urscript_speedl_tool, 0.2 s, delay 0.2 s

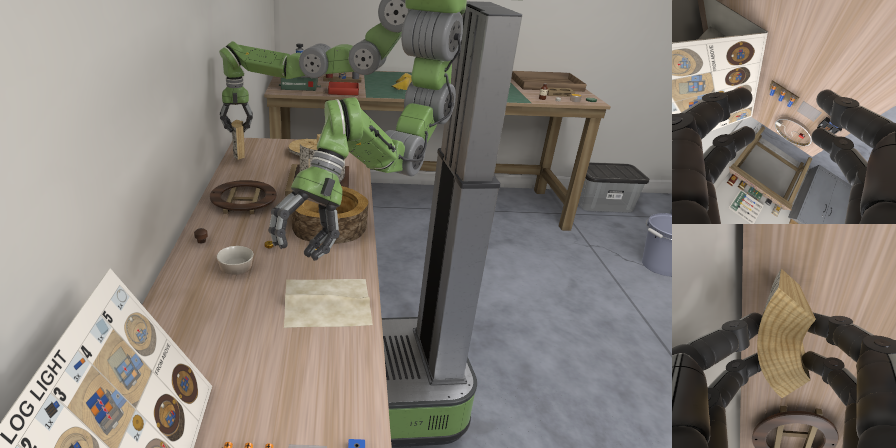R -339 652 1907, 0 100 0, 99 0 14, 28, tips 19 -22 145, 18 22 145, -18 23 146, -18 -22 146. L -58 527 876, -32 81 -49, 85 47 22, 51, tips 18 33 147, 18 -33 147, -18 -33 147, -18 33 147. Base. Camera 779, 1 48 88, 100 -3 0

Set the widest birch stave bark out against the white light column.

speedl(in_tool([-0.003, 0.038, -0.226, 0.00, 0.00, 0.00]), a=5) # right
rq_move(227) # right
set_thumb([0.000, 0.000, 0.000]) # right
set_index([0.000, 0.000, 0.000]) # right
set_middle([0.000, 0.000, 0.000]) # right
set_ring([0.000, 0.000, 0.000]) # right
speedl(in_tool([0.000, 0.000, 0.000, 0.00, 0.00, 0.00]), a=5) # left
rq_move(152) # left
set_thumb([0.000, 0.000, 0.000]) # left
set_index([0.000, 0.000, 0.000]) # left
set_middle([0.000, 0.000, 0.000]) # left
set_ring([0.000, 0.000, 0.000]) # left
set_base([0.000, 0.000, 0.00])
